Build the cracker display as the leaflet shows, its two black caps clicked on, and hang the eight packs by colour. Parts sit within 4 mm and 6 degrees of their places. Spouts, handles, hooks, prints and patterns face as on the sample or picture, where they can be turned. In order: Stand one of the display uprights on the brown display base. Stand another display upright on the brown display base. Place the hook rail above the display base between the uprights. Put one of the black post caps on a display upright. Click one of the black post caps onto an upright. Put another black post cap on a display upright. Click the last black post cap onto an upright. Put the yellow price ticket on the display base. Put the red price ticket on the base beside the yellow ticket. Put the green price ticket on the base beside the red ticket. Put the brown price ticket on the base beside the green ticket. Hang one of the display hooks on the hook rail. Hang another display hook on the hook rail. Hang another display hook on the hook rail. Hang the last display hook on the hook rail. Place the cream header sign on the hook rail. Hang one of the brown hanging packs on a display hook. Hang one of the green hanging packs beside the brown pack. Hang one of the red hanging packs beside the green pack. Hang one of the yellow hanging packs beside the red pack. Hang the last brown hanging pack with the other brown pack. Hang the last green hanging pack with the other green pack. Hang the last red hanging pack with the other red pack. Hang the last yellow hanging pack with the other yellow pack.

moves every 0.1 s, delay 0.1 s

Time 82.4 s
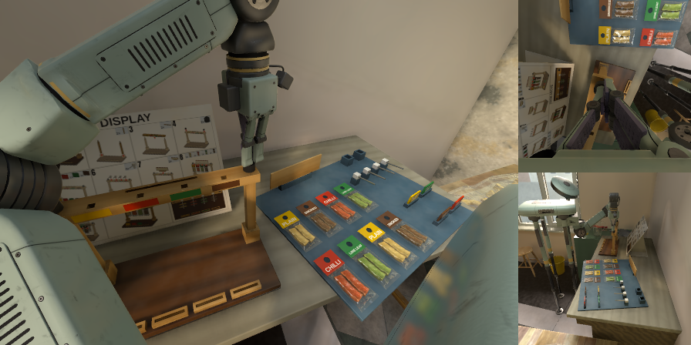C535 R496556343500600501557501418000e431535296 E460536

hold
R499512502
R499514502
R499516502
R499517502
hold
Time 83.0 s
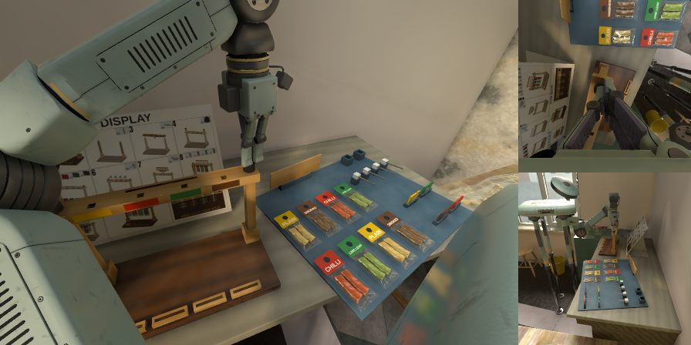C535 R496556344500600502557501418000e430536296 E460536

hold
R499510502
R499503501
R501494499
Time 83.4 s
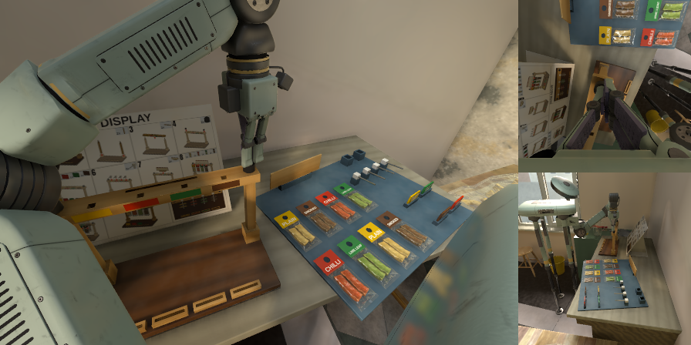C535 R496556344500600502557501418000e430535296 E460536

R503487498
R509489502501500498500
R515499507503500496519
R524511514504501494500
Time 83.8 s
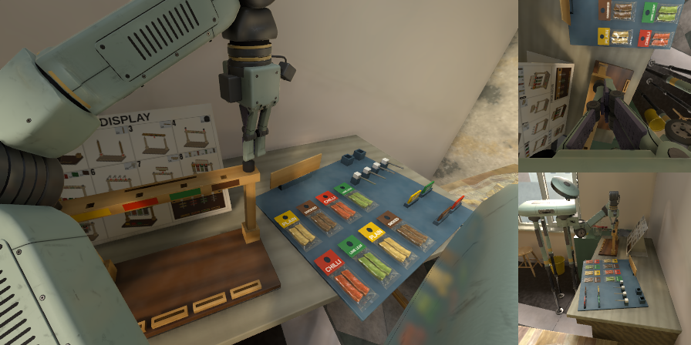C535 R497552343501600501557500418000e433533296 E460536

R531520518505501494500
R534527521502501497500
R534531522499500501500
R529533521497500504500
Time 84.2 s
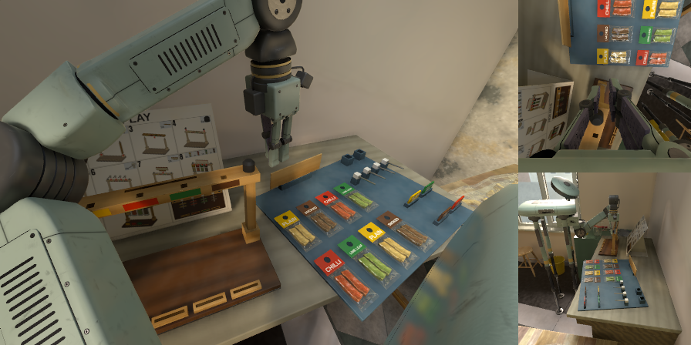C535 R510560350508600506556500417019e436536302 E460536

R526534520496501506500
R520530517497501505500
R516525514
R510518509
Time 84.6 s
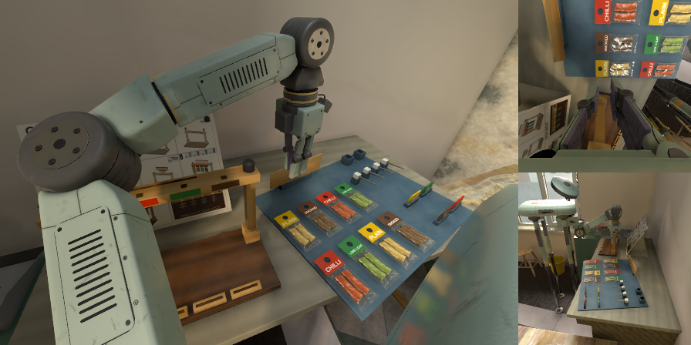C535 R521573358501600500556500417019e448539312 E460536

R506511506
R503505503500500500500
hold
R500500500
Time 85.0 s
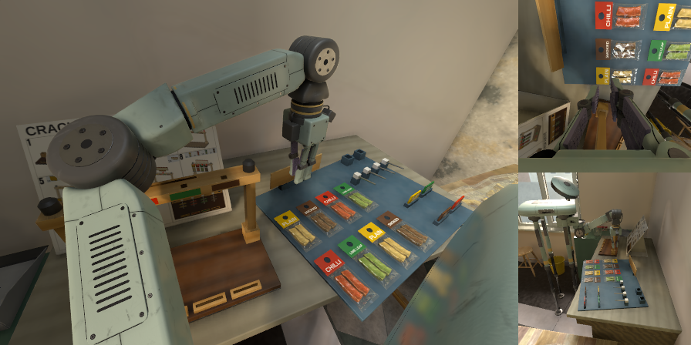C535 R524578361500600500556500417019e450541315 E460536

hold
B500499500
B497496500
B491491500
B484483500
